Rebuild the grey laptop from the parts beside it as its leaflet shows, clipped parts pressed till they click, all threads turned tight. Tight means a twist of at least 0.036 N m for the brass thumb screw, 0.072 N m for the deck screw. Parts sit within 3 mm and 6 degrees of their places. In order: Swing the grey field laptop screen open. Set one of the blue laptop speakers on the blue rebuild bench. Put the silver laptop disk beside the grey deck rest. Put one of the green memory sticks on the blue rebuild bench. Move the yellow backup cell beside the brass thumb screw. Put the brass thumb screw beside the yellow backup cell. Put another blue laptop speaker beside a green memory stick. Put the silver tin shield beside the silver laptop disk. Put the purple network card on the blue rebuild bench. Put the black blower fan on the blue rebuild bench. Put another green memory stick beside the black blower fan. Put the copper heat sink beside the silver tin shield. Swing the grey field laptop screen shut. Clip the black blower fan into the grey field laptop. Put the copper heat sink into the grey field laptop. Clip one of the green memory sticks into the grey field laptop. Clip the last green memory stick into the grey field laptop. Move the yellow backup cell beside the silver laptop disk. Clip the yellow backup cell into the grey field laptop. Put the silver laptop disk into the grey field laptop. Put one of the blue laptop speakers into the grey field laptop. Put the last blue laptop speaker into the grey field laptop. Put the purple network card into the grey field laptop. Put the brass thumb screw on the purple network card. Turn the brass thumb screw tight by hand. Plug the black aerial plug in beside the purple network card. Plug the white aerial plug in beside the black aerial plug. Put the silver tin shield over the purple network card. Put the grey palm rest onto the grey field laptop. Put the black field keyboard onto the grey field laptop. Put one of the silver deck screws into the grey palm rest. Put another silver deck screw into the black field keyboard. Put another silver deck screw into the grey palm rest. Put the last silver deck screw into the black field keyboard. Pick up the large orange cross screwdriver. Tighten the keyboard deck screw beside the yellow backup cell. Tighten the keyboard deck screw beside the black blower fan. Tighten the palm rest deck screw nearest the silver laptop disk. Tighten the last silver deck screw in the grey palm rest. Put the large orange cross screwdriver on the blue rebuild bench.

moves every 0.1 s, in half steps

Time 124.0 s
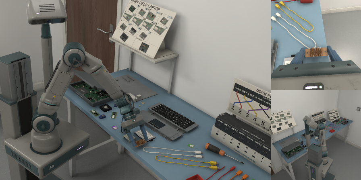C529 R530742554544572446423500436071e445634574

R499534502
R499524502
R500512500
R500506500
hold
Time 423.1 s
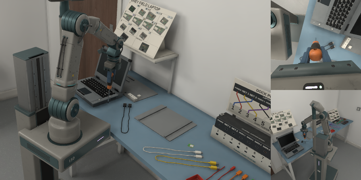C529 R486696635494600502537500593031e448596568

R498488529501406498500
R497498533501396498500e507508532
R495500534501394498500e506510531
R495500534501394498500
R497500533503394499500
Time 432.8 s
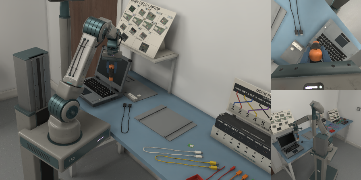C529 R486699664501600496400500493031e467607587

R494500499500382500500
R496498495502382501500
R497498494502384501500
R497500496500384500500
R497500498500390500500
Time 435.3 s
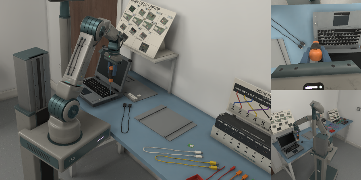C529 R487701664497600498439500579031e464607588

R504504497498612499500
R504504497498612499500
R498504495499614497500
R498504495499614497500
R499504497498612499500
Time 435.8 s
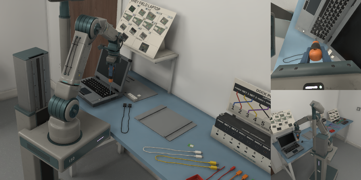C529 R486701663497600501536500593031e459605588

R498504495500612500500
R498504495500612500500
R497504498498614499500e469496506
R497504498497612501500
R494502499498604499500
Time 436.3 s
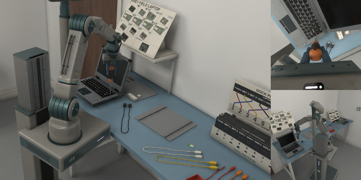C529 R486701662500600504598499518031e452604589

R497496496500566500500
R499490502497518501500
R500486500498456499500
R503486502500408500500
R505492498502386501500
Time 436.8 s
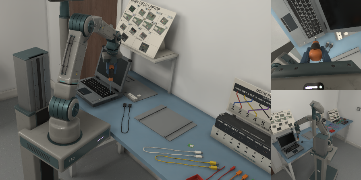C529 R486699662499600503591500542031e452603588

R506498501502384501500
R503498504500382500500
R503498504500382500500
R502500505500382500500
R503500504502382501500e517506503
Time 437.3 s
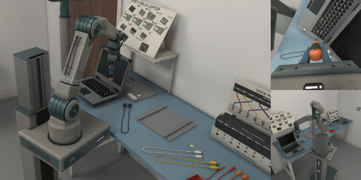C529 R487699663497600500505500600031e459605588

R501500503502382501500
R497500505500382500500
R496498503501382498500
R497498505500382500500
R496498503500382500500
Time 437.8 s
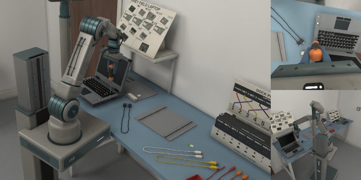C529 R486698664498600496414500551031e464606588

R496500503500382500500
R493500501500382500500
R494500499500384500500
R497500496502384501500
R496500495502382501500
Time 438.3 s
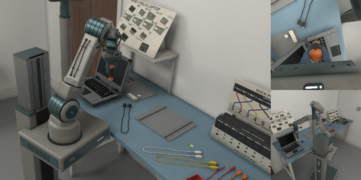C529 R485699664502600496415500447031e469607586

R495498497500382500500
R494498494501382498500e514500487
R497500496500382500500e515500486
R498500495500390500500
R499500497500430500500
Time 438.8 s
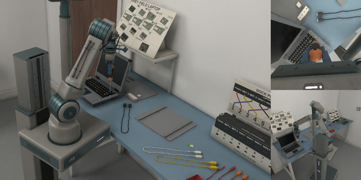C529 R484699663504600499501499400031e474608583

hold
hold
R500498500500500500500
hold
hold
R502506501
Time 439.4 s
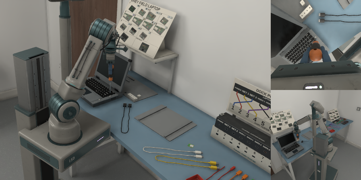C529 R484699663504600499506499400031e474608582

R502514501
R502516501
R502512501500508500500
R501506503500548500500
R503504504500592500500
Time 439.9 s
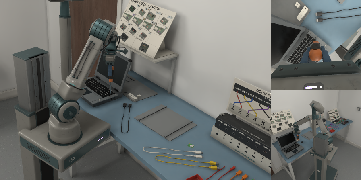C529 R485701664504600498483499402031e475609584

R500506504501614498500
R503506504501620498500
R503506504501620498500
R508506502502620501500
R506506501503622499500
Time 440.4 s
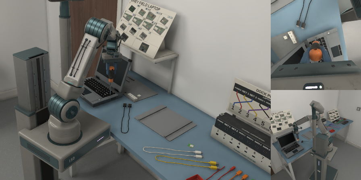C529 R486701664500600496405499470031e469608587

R505506503501622498500
R504506505499620497500
R507506499501620498500
R506506497504620497500
R504506497502620497500
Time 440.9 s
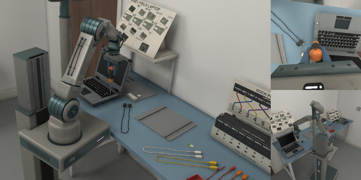C529 R486701664497600497430500571031e464607589

R504506500499620497500
R505506496501622498500e473494503
R505506496501622498500
R502506497499620497500
R500506496499620497500
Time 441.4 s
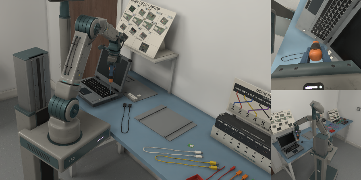C529 R487701663496600500531501595031e458606589

R499506497499620497500
R497506496499620497500
R498506499498620499500
R496506495501622498500
R495504497501614498500
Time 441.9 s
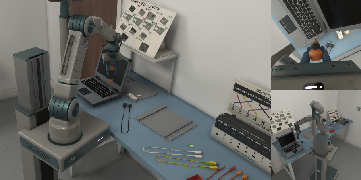C529 R486701662500600504599499516031e452604589

R500498500500572500500
R499492502498520499500
R504486500500458500500
R504486500501408498500
R506492501500386500500
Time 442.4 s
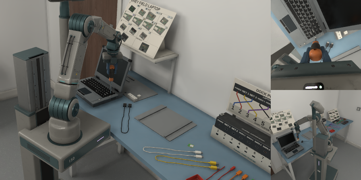C529 R486699662500600503592499538031e452604588

R503498502500382500500
R504498500502382501500
R503498504500382500500
R502500505500382500500
R502502505500382500500
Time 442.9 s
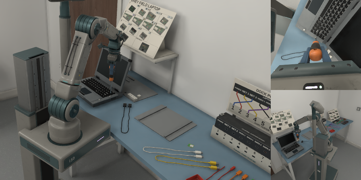C529 R487699664497600500508500600031e459605588

R502500501502384501500
R499498502502384501500e515504502
R497498505500382500500
R494500503501380498500
R496500503501382498500
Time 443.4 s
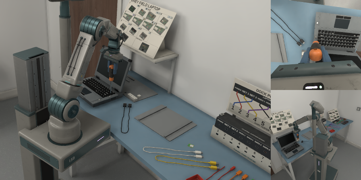C529 R487699664498600497416500554031e464606588

R496498503500382500500
R496500503500382500500
R496502500500382500500
R495498497500382500500
R495498497500382500500
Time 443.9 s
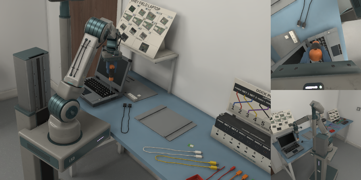C529 R485699665502600496414500450031e469608587

R495500497500384500500
R498500495502384501500
R498498495502382501500
R497498496500390500500e516500484
R496500495501430498500
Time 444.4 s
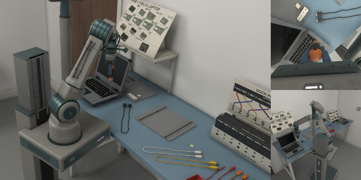C529 R485699664504600499498499400031e474608583

R498500499500474500500
R501498498500496500500
hold
R498500499
R500506500500500500500
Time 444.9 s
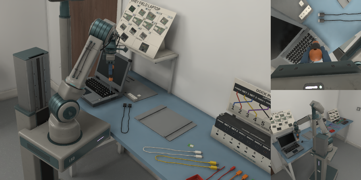C529 R485699664504600499503499400031e475608582

R500512500
R500514500
R500510500500508500500
R502506501500548500500
R503506502500592500500
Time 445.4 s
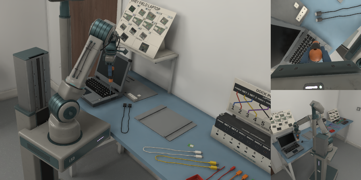C529 R485701664503600499479499402031e475608584

R503506506498616499500
R503506506498620499500
R503506502501620498500
R506506501501620498500
R506506501501620498500
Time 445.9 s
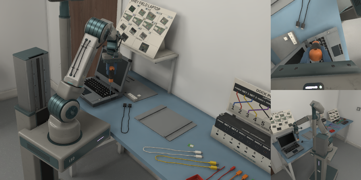C529 R486701664500600496404499473031e469608588

R505506503499620497500
R506506501499620497500
R508506498501620498500
R508506498501622498500
R504506497500622496500
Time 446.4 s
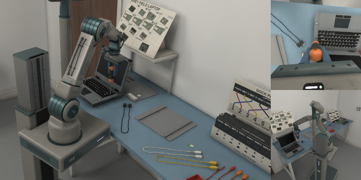C529 R487701664496600497432500574031e465607589

R502506497500620496500
R505506496499620497500
R504506497499620497500e469494503
R502506497499620497500
R498506495500620496500
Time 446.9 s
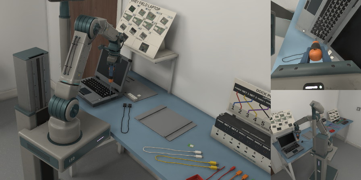C529 R487701663496600501534500594031e458605589

R500506496499622497500
R501506498498622499500
R499506497498620499500
R495506497499620497500
R495506497499612497500
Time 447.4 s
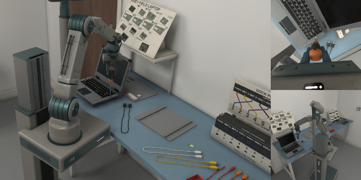C529 R486701662500600504599500512031e451604589

R500498500498572499500
R500492500498520499500
R503488502498458499500
R504486500501408498500
R505492498502386501500
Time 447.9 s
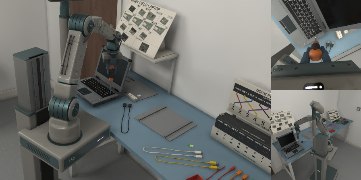C529 R486699662500600503593499536031e451604589

R505496498502384501500
R503498504500384500500
R502500505500382500500
R503500504500382500500
R503500502502382501500
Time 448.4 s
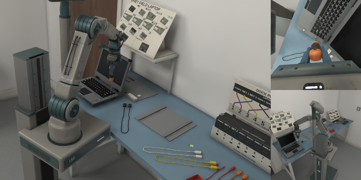C529 R487699663497600500513500599031e458605588

R501498503502382501500
R499500506500382500500
R495500504501382498500
R497500505500382500500
R496498503500382500500
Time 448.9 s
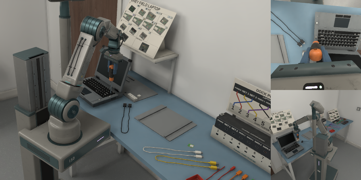C529 R487699665498600497418500557031e464607588

R496500503500382500500e513502498
R495500502500382500500
R494500499500382500500
R494500499500382500500
R496498495502382501500
